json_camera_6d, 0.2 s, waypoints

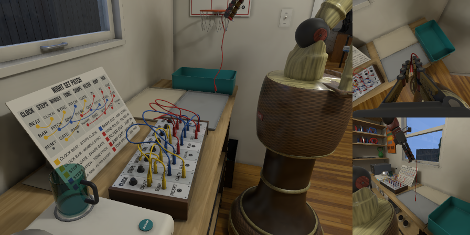R 233 -460 1046, -37 64 68, 68 -31 66, 8. Base. Camera 1318, 0 -91 -42
{"arm": {"position": [0.233, -0.460, 1.046], "rotation": [-0.631, -0.705, 0.325, 0.684, -0.308, 0.661], "gripper": 0.008}, "base": [0.000, 0.000, 0.000]}

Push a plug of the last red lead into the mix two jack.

{"arm": {"position": [0.233, -0.460, 1.046], "rotation": [-0.631, -0.705, 0.324, 0.684, -0.308, 0.661], "gripper": 0.000}, "base": [0.000, 0.000, 0.000]}
